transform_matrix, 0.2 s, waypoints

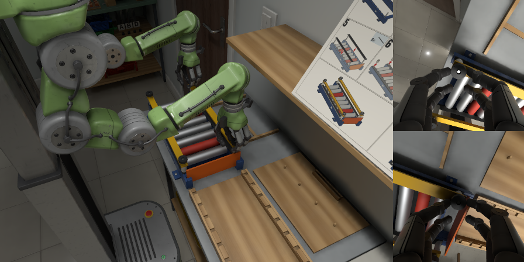R 457 -172 113, 0 -3 -100, 38 -92 3, 27, tips 18 -21 147, 18 22 146, -18 21 146, -18 -21 146. L 460 228 115, -7 -3 -100, 39 -92 0, 27, tips 18 21 147, 18 -21 147, -18 -18 147, -18 19 146. Base. Camera 118 -758 799, 25 69 -68, 92 -39 -5
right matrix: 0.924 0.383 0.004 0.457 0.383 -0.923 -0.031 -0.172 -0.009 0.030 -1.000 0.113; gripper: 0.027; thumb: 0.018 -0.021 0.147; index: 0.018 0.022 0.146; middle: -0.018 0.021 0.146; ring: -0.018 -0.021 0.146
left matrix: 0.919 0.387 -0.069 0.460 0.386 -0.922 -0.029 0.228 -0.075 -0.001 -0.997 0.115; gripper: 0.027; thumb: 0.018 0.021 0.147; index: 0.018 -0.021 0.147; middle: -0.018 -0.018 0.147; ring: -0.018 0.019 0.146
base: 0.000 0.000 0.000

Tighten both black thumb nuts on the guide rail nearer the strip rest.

right matrix: 1.000 -0.008 -0.007 0.456 -0.008 -1.000 0.001 -0.165 -0.007 -0.001 -1.000 0.113; gripper: 0.010; thumb: 0.018 -0.007 0.142; index: 0.018 0.002 0.139; middle: -0.018 0.002 0.139; ring: -0.018 -0.002 0.139
left matrix: 0.998 -0.004 -0.069 0.458 -0.004 -1.000 -0.005 0.234 -0.069 0.005 -0.998 0.114; gripper: 0.010; thumb: 0.018 0.009 0.142; index: 0.018 -0.003 0.139; middle: -0.018 -0.003 0.140; ring: -0.018 0.004 0.139
